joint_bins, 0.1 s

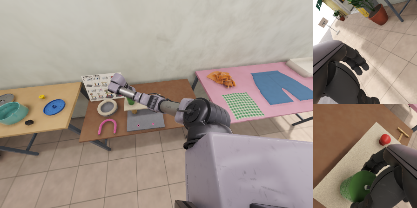R joints 30 34 61 16 -107 143, 462 -612 988, 33 5 -94, -88 -33 -33, 55, tips 15 10 124, 23 80 126, 5 80 125, -12 43 56, -28 40 51. L joints -8 20 112 5 -58 5, 469 390 978, 15 19 -97, -99 4 -15, 54, tips 16 -12 124, 24 -81 126, 5 -81 125, -11 -40 66, -27 -37 59. Torso joints 600. Base. Head -84 56. Camera 168 -71 1701, 6 -56 -83, -99 -11 0

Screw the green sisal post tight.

128 128 128 128 128 128 107 127 124 128 128 130 128 128 130 128 128 128 128 128 128 128 128 128 128 128 128 128 144 128 128 128 128 128 128 128 128 128 128 128 128 128 128 128 128 128 128 128 128 128
